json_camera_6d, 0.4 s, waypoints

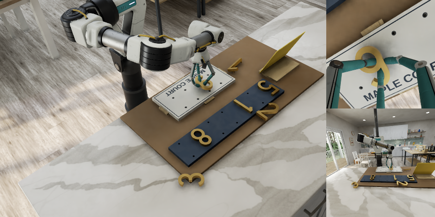R 177 -118 1652, 10 69 71, -93 -19 31, 15, tips 0 -15 198, 13 7 199, -10 6 199. Base. Camera 1177, -10 -69 -71
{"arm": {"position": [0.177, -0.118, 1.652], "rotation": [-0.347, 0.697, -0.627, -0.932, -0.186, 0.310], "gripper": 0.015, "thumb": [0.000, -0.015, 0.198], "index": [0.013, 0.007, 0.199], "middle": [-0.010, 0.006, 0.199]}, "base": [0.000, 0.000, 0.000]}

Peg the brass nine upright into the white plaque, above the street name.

{"arm": {"position": [0.176, -0.117, 1.655], "rotation": [-0.308, 0.701, -0.643, -0.945, -0.149, 0.291], "gripper": 0.000, "thumb": [0.000, 0.000, 0.193], "index": [-0.006, -0.008, 0.189], "middle": [0.008, -0.003, 0.191]}, "base": [0.000, 0.000, 0.000]}
